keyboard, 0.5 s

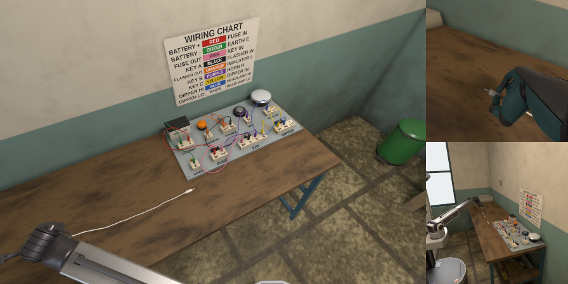R -592 764 198, -33 91 -25, -45 9 89, 0, tips 18 37 104, 19 58 103, 7 32 70, -8 28 64, -17 31 56. Base. Camera 841, -2 76 65, 100 3 0

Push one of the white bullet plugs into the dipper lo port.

> d23 r83 w15 index 0 0 -1
